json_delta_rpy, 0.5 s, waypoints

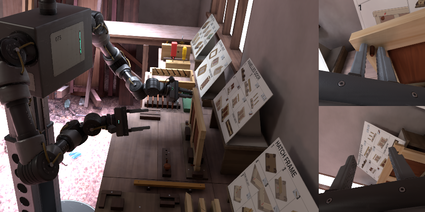R 480 -12 339, 87 48 10, 30 -36 -88, 56. L 521 499 226, 85 48 -21, 29 -76 -58, 18. Base. Camera 878 -1045 1015, -28 83 -49, 93 36 7

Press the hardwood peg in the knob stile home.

{"right": {"position": {"x": 0.1, "y": -0.2, "z": 1.0}, "rotation": {"roll": 0.2, "pitch": 0.4, "yaw": 0.1}}, "left": {"position": {"x": -16.1, "y": -8.3, "z": 4.0}, "rotation": {"roll": 0.0, "pitch": 0.1, "yaw": -0.1}}, "base": {"forward": 0.1, "left": 0.0, "turn_left": 0.0}}
